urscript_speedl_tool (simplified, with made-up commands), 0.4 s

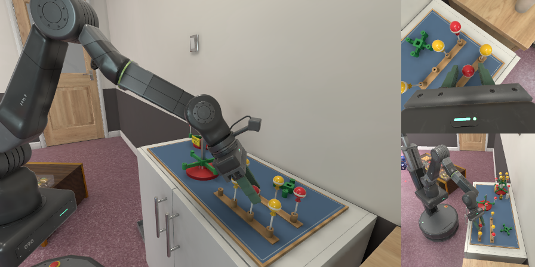R 132 282 419, 57 81 -14, -23 0 -97, 44. Base. Camera 378, 1 32 95, 100 -2 0

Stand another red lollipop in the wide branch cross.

speedl(in_tool([-0.002, 0.000, 0.002, 0.00, 0.00, 0.00]), a=5)
rq_move(203)
set_base([0.000, 0.000, 0.000])
